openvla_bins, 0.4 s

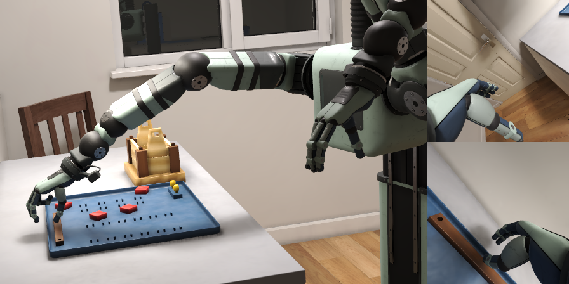R -392 178 1672, -12 98 17, -96 -7 -26, 32, tips 13 17 105, 20 62 105, 5 61 106, -8 34 55. L 196 26 1137, 7 97 22, 86 -17 48, 81, tips 13 10 103, 18 -89 104, 3 -89 105, -11 -90 102. Base. Camera 554, -7 -97 -22

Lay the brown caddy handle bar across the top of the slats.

128 134 129 128 128 128 101 128 128 128 128 128 128 128 128 128 128 128 128 128 128 128 128 128 128 255 128 128 128 128 128 128 128 128 128 128 128 128 128 128 128
